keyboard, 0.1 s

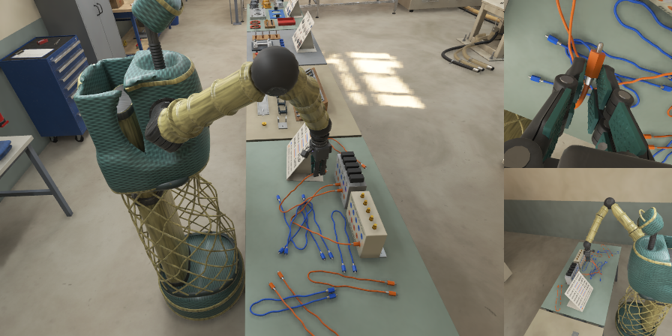R 239 891 1018, 6 100 2, 22 0 -98, 15. Base. Camera 1141, -3 65 76, 100 5 0

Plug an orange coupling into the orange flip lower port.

> d12 f21 s15 e1 x14
